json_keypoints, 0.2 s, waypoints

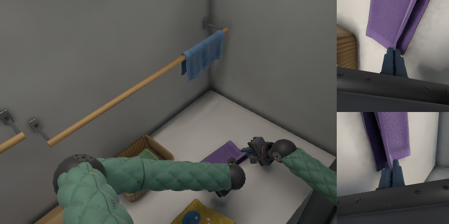R 818 -143 32, 64 38 -66, 57 34 75, 3. L 714 64 34, 49 28 -83, -71 -42 -56, 3. Base. Camera 130 243 1037, 71 -9 -70, -21 -97 -10
{"right": {"points": [740.3, -189.3, 112.0, 811.0, -147.3, 23.9, 824.0, -139.6, 40.9]}, "left": {"points": [655.2, 29.9, 132.9, 705.5, 59.3, 27.4, 721.6, 68.7, 40.1]}, "base": [0.0, 0.0, 0.000]}

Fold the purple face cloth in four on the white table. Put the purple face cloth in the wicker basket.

{"right": {"points": [736.6, -192.4, 104.5, 810.0, -148.8, 19.6, 821.0, -142.3, 34.9]}, "left": {"points": [654.9, 30.5, 127.8, 705.1, 60.9, 22.6, 721.2, 70.3, 35.4]}}
